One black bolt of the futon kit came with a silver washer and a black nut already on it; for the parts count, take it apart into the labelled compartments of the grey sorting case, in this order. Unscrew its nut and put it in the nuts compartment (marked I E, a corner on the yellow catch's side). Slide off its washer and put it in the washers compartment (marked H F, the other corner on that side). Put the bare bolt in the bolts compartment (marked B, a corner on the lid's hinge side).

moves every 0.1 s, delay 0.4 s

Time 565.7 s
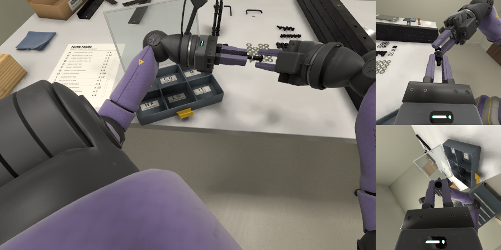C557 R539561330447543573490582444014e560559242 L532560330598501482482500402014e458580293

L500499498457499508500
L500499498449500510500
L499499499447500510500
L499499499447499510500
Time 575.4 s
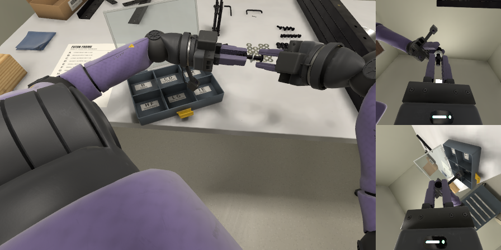C557 R539560330447543573490582444014e560559242 L532560330598500482517520596014e441560303

L499499498483500503500
hold
hold
L499499498501500500510
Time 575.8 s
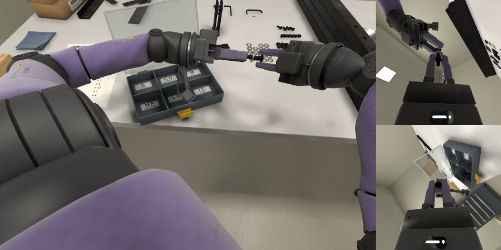C557 R539561330447543573490582444014e560559242 L532560330598500482511577562014e440552306

L499499498501500500509
hold
hold
L499499497506500499500
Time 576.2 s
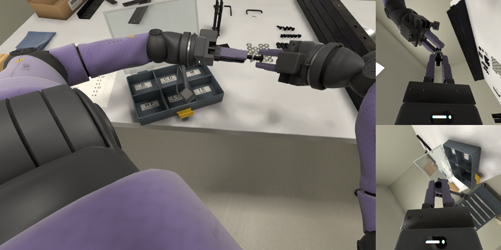C557 R539561330447543573490582444014e560559242 L532560330598501482511578561023e440551306

L499499497527500495500e503513496
L499499498547500491500
L499498498555500490500
L499498498556500490500
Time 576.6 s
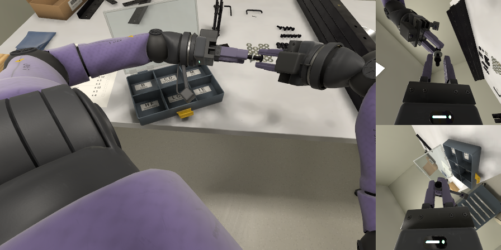C557 R539560330446543573490582444014e560559242 L532560330598501482512572569023e440552306

L499499498556501490500
L500499498556501490500
L500499498556500489500e513521493
L499499498556500489500
